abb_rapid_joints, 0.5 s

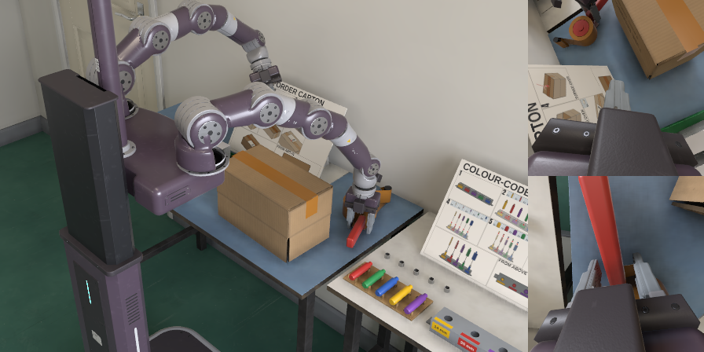R joints 18 86 19 37 0 39 141, 538 -340 781, 0 0 -100, -37 93 0, 50. L joints 0 61 12 56 -138 -70 27, 563 49 1036, -16 -62 -77, -77 56 -29, 0. Torso joints 833. Base. Camera -830 -1298 2014, 59 60 -54, 71 -70 0
T_ROB_R: MoveAbsJ [17.7,85.5,18.7,37.2,0.2,38.7,140.6], vmax, fine, tool0;
T_ROB_R: g_MoveTo 50.5;
T_ROB_L: MoveAbsJ [-0.1,60.7,11.7,55.5,-138.5,-69.5,27.2], vmax, fine, tool0;
T_ROB_L: g_MoveTo 0.0;
Set_torso [832.9];
Set_base [0.0,0.0,0.0];

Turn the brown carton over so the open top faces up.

T_ROB_R: MoveAbsJ [17.5,86.0,18.2,36.8,-0.4,39.4,141.3], vmax, fine, tool0;
T_ROB_R: g_MoveTo 79.9;
T_ROB_L: MoveAbsJ [-0.1,60.7,11.7,55.6,-138.4,-69.5,27.2], vmax, fine, tool0;
T_ROB_L: g_MoveTo 0.2;
Set_base [0.0,0.1,0.0];
